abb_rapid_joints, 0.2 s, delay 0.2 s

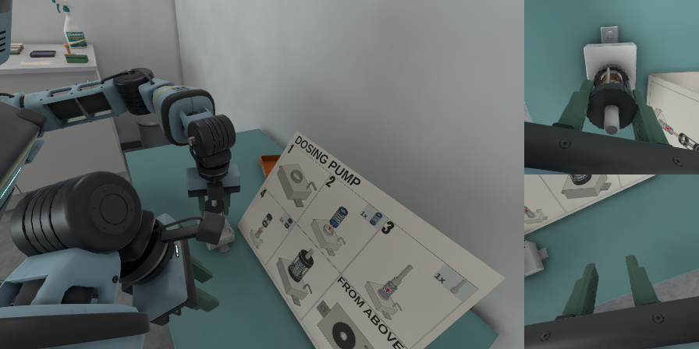R joints 121 56 -58 129 -102 103 67, 491 -247 163, 47 1 -88, 1 -100 -1, 34. L joints 138 6 -95 77 -78 90 155, 548 -17 84, 0 1 -100, 100 -9 0, 43. Torso joints 264. Base. Camera 477 -435 515, 33 73 -60, 93 -35 9
T_ROB_R: MoveAbsJ [121.0,55.6,-58.2,128.9,-101.5,103.4,66.6], vmax, fine, tool0;
T_ROB_R: g_MoveTo 33.8;
T_ROB_L: MoveAbsJ [137.8,6.2,-94.5,76.7,-78.0,90.5,154.5], vmax, fine, tool0;
T_ROB_L: g_MoveTo 43.1;
Set_torso [263.8];
Set_base [0.0,0.0,0.0];

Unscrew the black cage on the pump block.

T_ROB_L: MoveAbsJ [138.2,6.3,-95.0,77.2,-78.0,89.8,165.9], vmax, fine, tool0;
T_ROB_L: g_MoveTo 33.3;
Set_base [-0.1,0.0,0.0];
